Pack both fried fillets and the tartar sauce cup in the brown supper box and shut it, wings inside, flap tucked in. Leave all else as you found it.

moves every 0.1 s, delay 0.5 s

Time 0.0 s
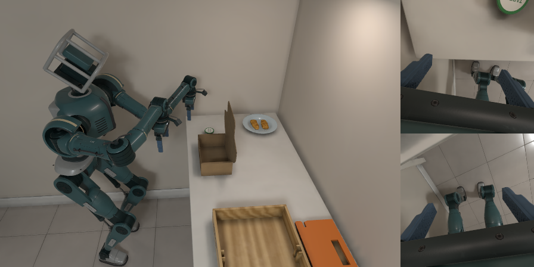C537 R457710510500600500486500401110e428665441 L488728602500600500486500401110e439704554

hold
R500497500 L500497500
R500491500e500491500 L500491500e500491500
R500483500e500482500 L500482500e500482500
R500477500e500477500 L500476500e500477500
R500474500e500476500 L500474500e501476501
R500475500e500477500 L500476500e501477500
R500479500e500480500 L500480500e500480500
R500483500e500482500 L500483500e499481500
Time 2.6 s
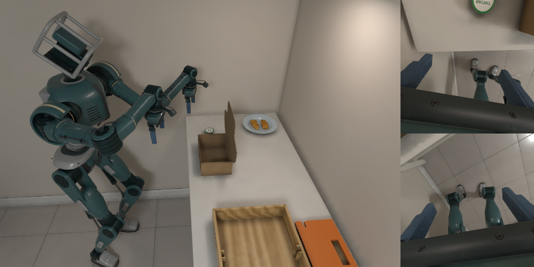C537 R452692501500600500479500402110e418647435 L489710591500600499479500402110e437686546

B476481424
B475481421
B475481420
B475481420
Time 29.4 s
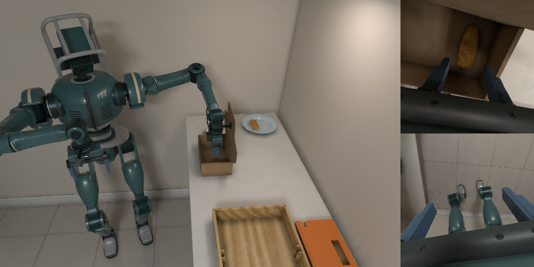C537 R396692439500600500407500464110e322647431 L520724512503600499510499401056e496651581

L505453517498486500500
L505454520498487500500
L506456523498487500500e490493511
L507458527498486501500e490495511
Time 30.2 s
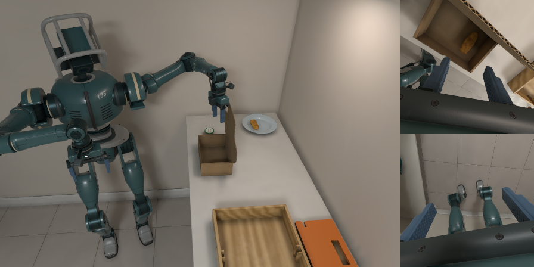C537 R396692439500600500407500464110e322647431 L523681524505600492550490414056e487642593

L504498512
hold
hold
hold
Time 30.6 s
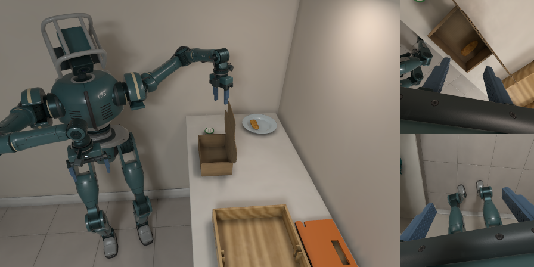C537 R396692439500600500407500464110e322647431 L527666540505599489567489426056e479635600

L500501500
hold
B501503500
B503509500
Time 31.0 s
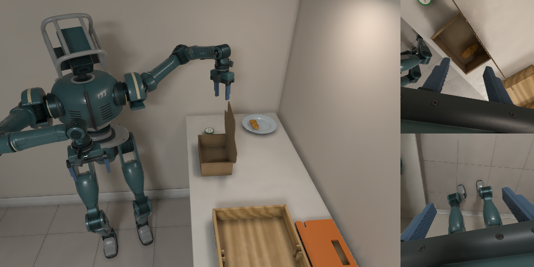C537 R396692439500600500407500464110e322647431 L528666543505599489569489428056e478635602

B505515500
B506520500
B508524500
B509528500
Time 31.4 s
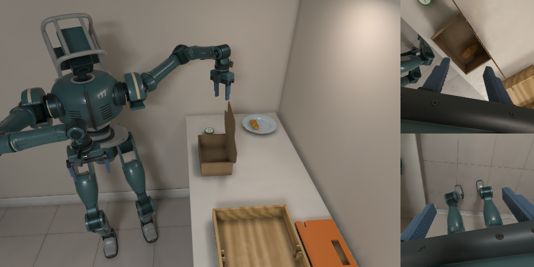C537 R396692439500600500407500464110e322647431 L528666543505599489569489428056e478635602

B510531500
B511534500
B512535500
B512535501
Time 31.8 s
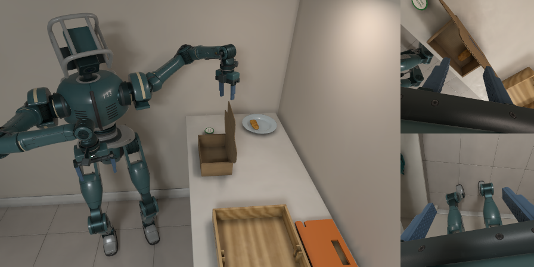C537 R404692440500600500407500464110e328647431 L535666543505599489569489428056e484635602

B511535501
B510532500
B510529500
B509526500
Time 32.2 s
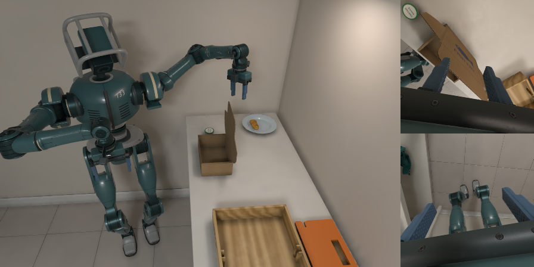C537 R418692441500600500407500464110e342647432 L550666544505599489569489428056e498635603

B507521500
B505516500
B503511500
hold
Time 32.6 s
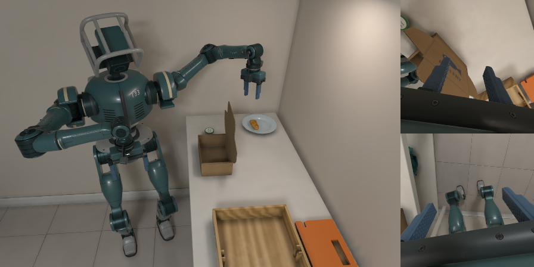C537 R434692442500600500407500464110e358647433 L566666545504599489569489428056e513635604

hold
hold
hold
hold
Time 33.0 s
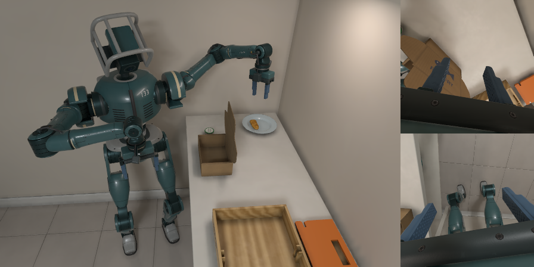C537 R443692442500600500407500464110e368647433 L575666546504599489569489429056e524635604

L504505515500496501500
L507511529499491501500
L508521537499488501500
L509531538499486501500
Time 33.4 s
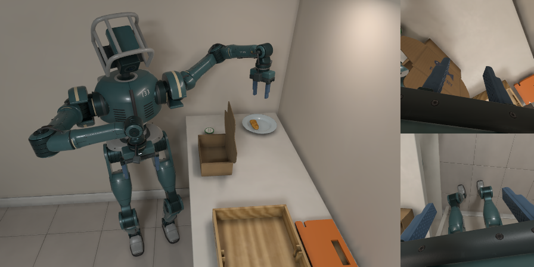C537 R443692442500600500407500464110e369647433 L575666546505599489569489428056e525635605

L508538536500486502500
L507541533501486502500
L507543530501486502500
L506544529501486502500
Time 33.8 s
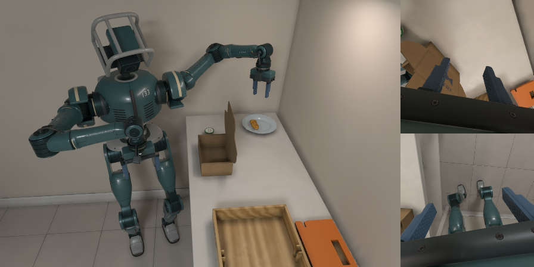C537 R444692442500600500407500464110e369647433 L578671556504599488577489437056e520635609

L506545529501485501500
L506545528502485501500e499511504
L506545528502486502500
L506545528502486502500
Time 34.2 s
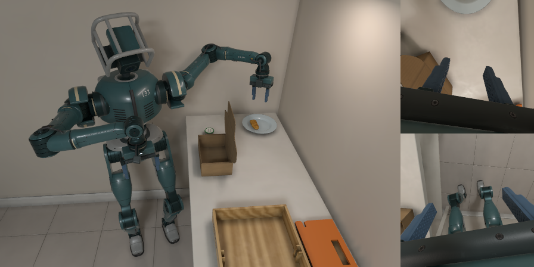C537 R444692442500600500407500464110e369647433 L581687569504599489588492452056e515637613

L505545528503486502500
L505544529503486501500
L506543529503486501500e509516497
L506540528503486501500
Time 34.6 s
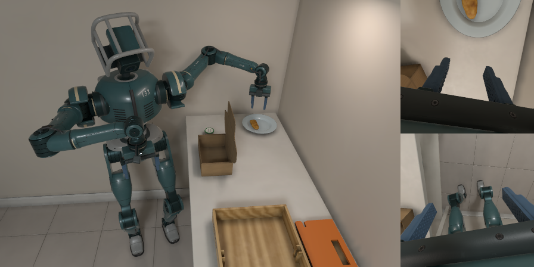C537 R444692442500600500407500464110e369647433 L584707581503600492596495473056e514641616

L504531523503489501500
L503522517502493500500
L502511509501496500500
L501503503
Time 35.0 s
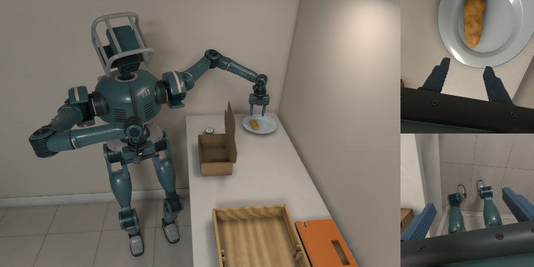C537 R444692442500600500407500464110e369647433 L587729596501600496600499497056e518648615

hold
hold
L499505501
L499512503500499500500
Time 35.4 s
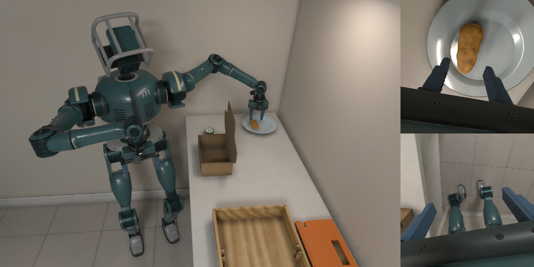C537 R444692442500600500407500464110e369647433 L588739603500600499600500508056e521652613

L499517504500498500500
L499518504500498500500
L499516503
L500513501
L500510500
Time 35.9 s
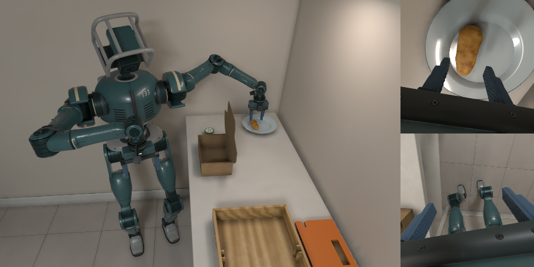C537 R444692442500600500407500464110e370647433 L588740603500600499600500509056e521652613

L500507500
L500504500
L500504500500500499475
hold
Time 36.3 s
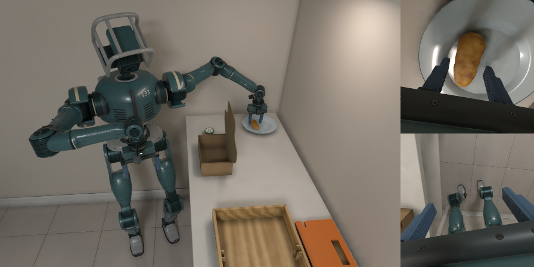C537 R444692442500600500407500464110e370647433 L588748605500600499599500511056e523656612

hold
hold
hold
hold
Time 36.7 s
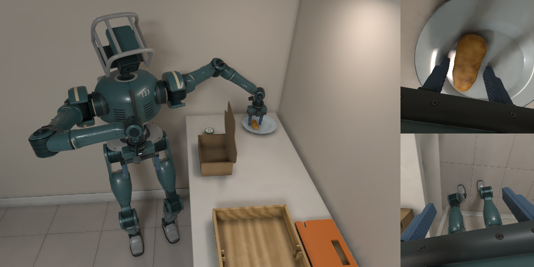C537 R443692442500600500407500464110e370647433 L588750605500600499599501511056e524657611

hold
hold
L500489500e495498504
L500476500500501501500
